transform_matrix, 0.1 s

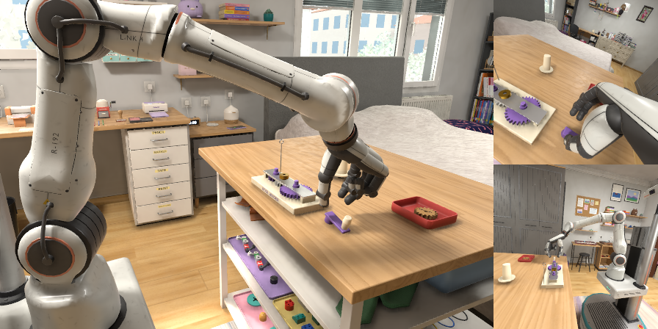R 622 -79 71, -1 29 -96, 100 1 -1, 45, tips 21 33 177, 34 100 178, 9 100 177, -14 57 94, -30 55 84. Base. Camera 89 -616 393, 46 83 -32, 88 -48 0
matrix: -0.003 1.000 -0.007 0.622 0.957 0.005 0.289 -0.079 0.289 -0.006 -0.957 0.071; gripper: 0.045; thumb: 0.021 0.033 0.177; index: 0.034 0.100 0.178; middle: 0.009 0.100 0.177; ring: -0.014 0.057 0.094; little: -0.030 0.055 0.084
base: 0.000 0.000 0.000

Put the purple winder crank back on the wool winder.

matrix: 0.022 1.000 -0.001 0.621 0.957 -0.021 0.289 -0.079 0.289 -0.007 -0.957 0.052; thumb: 0.021 0.034 0.176; ring: -0.014 0.057 0.093; little: -0.030 0.056 0.084
